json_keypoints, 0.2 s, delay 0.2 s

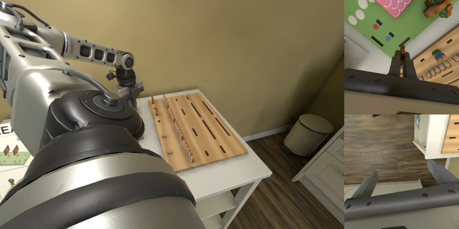R 401 46 347, 0 0 -100, 0 100 0, 110. L 157 629 123, 0 0 -100, 92 40 0, 7. Base. Head 64 39. Camera 77 77 520, 34 70 -63, 90 -44 0
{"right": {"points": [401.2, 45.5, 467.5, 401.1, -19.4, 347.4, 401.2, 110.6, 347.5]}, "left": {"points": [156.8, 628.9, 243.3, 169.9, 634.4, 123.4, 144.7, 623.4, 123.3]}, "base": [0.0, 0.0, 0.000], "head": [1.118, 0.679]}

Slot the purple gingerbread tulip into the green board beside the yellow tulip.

{"left": {"points": [99.9, 635.8, 241.3, 108.4, 642.5, 121.3, 92.9, 629.2, 121.2]}, "base": [-0.1, 0.0, 0.000]}
